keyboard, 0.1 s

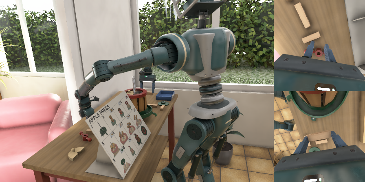R 45 493 1543, -7 98 -20, -94 0 34, 75. L -306 572 1199, 12 99 11, 58 2 -82, 34. Base. Camera 648, -2 30 95, 100 6 0

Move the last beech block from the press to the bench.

R> d2 f22 w4 x10 L> a7 s22 e5
